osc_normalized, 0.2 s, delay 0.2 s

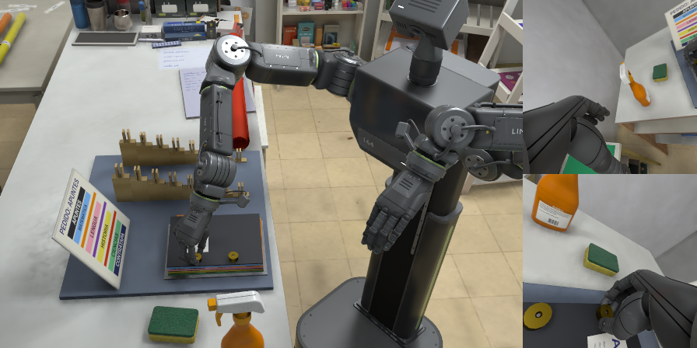R 619 -116 63, 0 0 -100, 96 26 0, 13, tips 9 28 104, 20 52 105, 5 54 105, -8 35 48, -18 34 43. L 443 223 306, 0 0 -100, -100 0 0, 81, tips 13 10 103, 18 -89 104, 3 -90 105, -11 -90 102, -24 -88 86. Base. Camera 1039 564 990, -50 -56 -66, -75 66 1

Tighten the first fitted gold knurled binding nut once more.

[0.000, 0.000, 0.000, -0.001, 0.001, -0.004, 1.00, 0.000, 0.000, 0.000, 0.000, 0.000, 0.000, 0.001, -0.001, -0.006, 0.000, 0.007, -0.005, 0.000, 0.000, 0.000, 0.000, 0.000, 0.000, 0.000, 0.000, 0.000, -1.00, 0.000, 0.000, 0.000, 0.000, 0.000, 0.000, 0.000, 0.000, 0.000, 0.000, 0.000, 0.000, 0.000, 0.000, 0.000, -0.001, -0.001, -0.001]
